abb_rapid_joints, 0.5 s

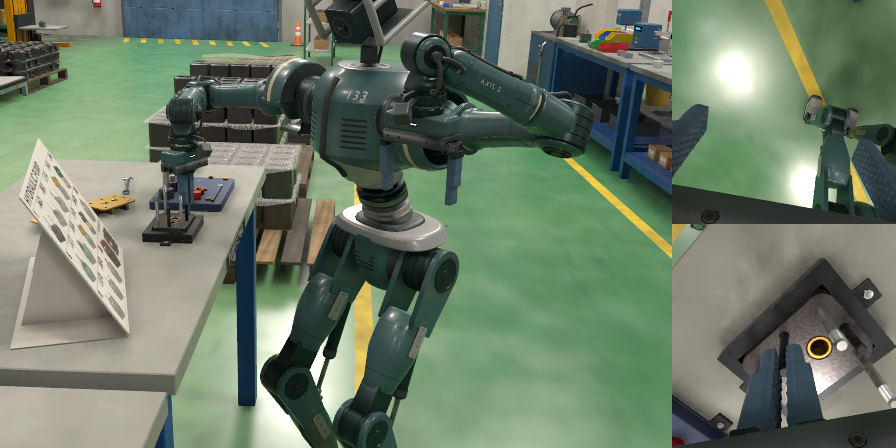R joints 52 79 -54 133 -96 92 -54, 318 -306 88, 0 1 -100, 96 27 0, 6. L joints 149 80 -121 104 106 -114 31, 351 438 294, 0 1 -100, 12 -99 -1, 110. Torso joints 394. Base. Camera 1214 1166 623, -65 -69 -33, -73 68 3
T_ROB_R: MoveAbsJ [51.8,79.2,-54.3,133.0,-95.8,92.5,-54.4], vmax, fine, tool0;
T_ROB_R: g_MoveTo 6.1;
T_ROB_L: MoveAbsJ [149.2,79.7,-121.5,103.6,105.7,-114.4,31.3], vmax, fine, tool0;
T_ROB_L: g_MoveTo 110.0;
Set_torso [393.7];
Set_base [0.0,0.0,0.0];

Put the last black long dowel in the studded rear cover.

T_ROB_R: MoveAbsJ [49.8,78.9,-55.7,132.5,-98.5,90.3,-54.6], vmax, fine, tool0;
T_ROB_R: g_MoveTo 0.4;
Set_base [0.0,0.1,0.0];
